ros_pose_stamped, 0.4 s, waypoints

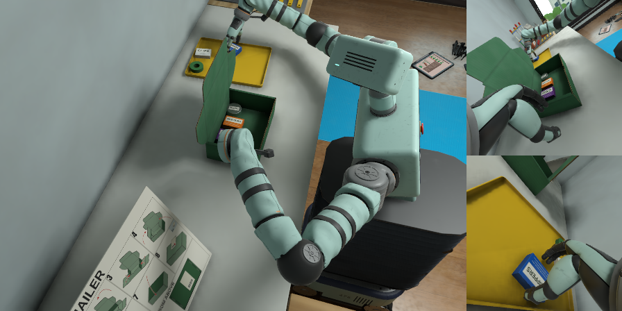R 668 -413 830, 15 -6 -99, 36 93 0, 59, tips 13 3 104, 18 75 105, 3 75 105. L 477 186 942, -8 -3 -100, -41 91 0, 40, tips 13 -13 104, 17 -66 105, 3 -66 105. Base. Camera 326 817 1812, 16 -58 -80, -96 -27 1
right_pose: {position: {x: 0.6675, y: -0.4132, z: 0.8305}, orientation: {x: 0.183, y: 0.980, z: -0.014, w: 0.079}}
right_gripper: {position: 0.0595}
right_thumb: {thumb_x: 0.0126, thumb_y: 0.0031, thumb_z: 0.1045}
right_index: {index_x: 0.0176, index_y: 0.0751, index_z: 0.1052}
right_middle: {middle_x: 0.0030, middle_y: 0.0753, middle_z: 0.1054}
left_pose: {position: {x: 0.4773, y: 0.1862, z: 0.9424}, orientation: {x: 0.212, y: -0.976, z: 0.008, w: 0.043}}
left_gripper: {position: 0.0403}
left_thumb: {thumb_x: 0.0126, thumb_y: -0.0127, thumb_z: 0.1043}
left_index: {index_x: 0.0174, index_y: -0.0657, index_z: 0.1050}
left_middle: {middle_x: 0.0034, middle_y: -0.0656, middle_z: 0.1051}
base: {forward: 0.0000, left: 0.0000, turn_left: 0.000}

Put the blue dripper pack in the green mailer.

right_pose: {position: {x: 0.6675, y: -0.4128, z: 0.8170}, orientation: {x: 0.182, y: 0.980, z: -0.013, w: 0.079}}
right_gripper: {position: 0.0599}
right_thumb: {thumb_x: 0.0127, thumb_y: 0.0028, thumb_z: 0.1044}
right_index: {index_x: 0.0176, index_y: 0.0753, index_z: 0.1052}
right_middle: {middle_x: 0.0030, middle_y: 0.0755, middle_z: 0.1054}
left_pose: {position: {x: 0.4772, y: 0.1864, z: 0.9424}, orientation: {x: 0.212, y: -0.976, z: 0.009, w: 0.043}}
left_gripper: {position: 0.0400}
left_thumb: {thumb_x: 0.0122, thumb_y: -0.0129, thumb_z: 0.1042}
left_index: {index_x: 0.0175, index_y: -0.0658, index_z: 0.1050}
left_middle: {middle_x: 0.0033, middle_y: -0.0653, middle_z: 0.1052}
base: {forward: 0.0001, left: 0.0000, turn_left: 0.000}
